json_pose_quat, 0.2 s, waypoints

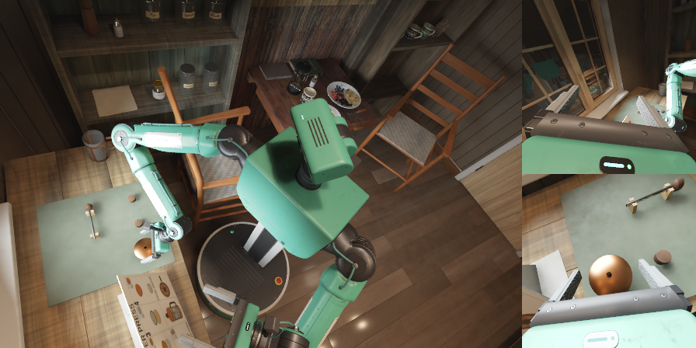R 426 -308 81, 55 -35 -76, -55 -83 -2, 109. L 490 48 615, 40 -91 -7, -85 -34 -40, 110. Base. Camera 565 76 1311, -52 -22 -83, -67 70 24
{"right": {"position": [0.426, -0.308, 0.081], "rotation": [0.093, 0.897, -0.275, 0.333], "gripper": 0.109}, "left": {"position": [0.490, 0.048, 0.615], "rotation": [0.247, 0.518, -0.518, 0.635], "gripper": 0.110}, "base": [0.000, 0.000, 0.000]}

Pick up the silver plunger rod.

{"right": {"position": [0.429, -0.325, 0.107], "rotation": [0.076, 0.892, -0.312, 0.317], "gripper": 0.069}, "left": {"position": [0.490, 0.047, 0.615], "rotation": [0.247, 0.517, -0.518, 0.635]}}
